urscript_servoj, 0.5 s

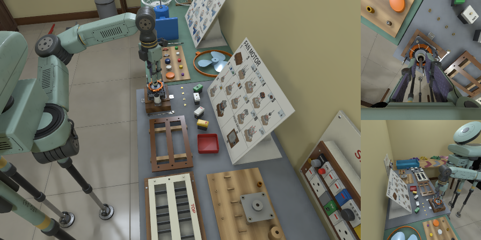R joints -101 106 74 102 71 102 -41, 546 346 140, 0 0 -100, 58 -81 0, 21. Torso joints 554. Base. Camera 571 -477 770, 6 66 -75, 99 -14 -4
servoj([-1.7601, 1.8512, 1.2908, 1.7757, 1.2347, 1.7779, -0.7144])
rq_move(211)
set_torso([0.554])
set_base([0.000, 0.000, 0.0000])

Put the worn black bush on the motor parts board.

servoj([-1.7663, 1.8227, 1.3221, 1.8060, 1.2653, 1.7462, -0.7230])
set_base([0.000, 0.000, -0.0001])
